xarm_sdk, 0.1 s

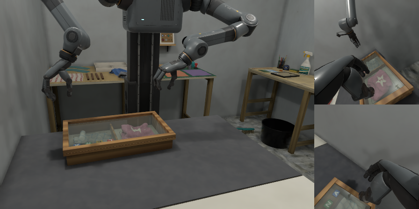R 354 -461 244, 9 16 -98, 2 -99 -16, 40, tips 17 19 124, 26 75 125, 6 75 124, -15 76 122. L 329 -32 247, -9 -17 -98, -2 99 -17, 40, tips 16 -18 123, 26 -75 125, 6 -75 125, -15 -75 121. Base. Camera 1271 -412 541, -88 33 -36, 34 94 4
right.set_servo_cartesian([353.5, -461.4, 244.0, -170.8, -5.6, 0.4])
right.set_gripper_position(356)
right.move_thumb(16.7, 18.6, 123.5)
right.move_index(26.1, 75.4, 124.9)
right.move_middle(5.6, 75.1, 124.4)
right.move_ring(-15.1, 75.7, 121.5)
left.set_servo_cartesian([329.4, -32.4, 246.6, -170.4, -5.6, -179.6])
left.set_gripper_position(358)
left.move_thumb(16.4, -18.3, 123.0)
left.move_index(26.1, -75.0, 124.6)
left.move_middle(5.6, -75.4, 124.5)
left.move_ring(-15.1, -75.1, 121.0)
base.move(0.0, 0.0, 0.0)

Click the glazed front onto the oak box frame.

finish()
